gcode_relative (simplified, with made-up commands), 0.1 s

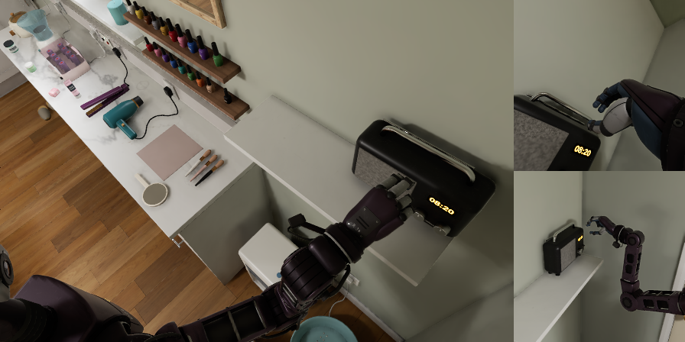R 510 -439 200, 82 -32 -48, 39 -29 87, 22, tips 12 22 104, 20 56 105, 5 56 105, -9 34 56, -18 33 50. Camera 193 -436 711, 42 37 -83, 48 -86 -14

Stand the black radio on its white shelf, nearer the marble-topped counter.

G91 G1 X4.7 Y0.3 Z0.4 A-1.0 B1.5 C2.0 S22.0
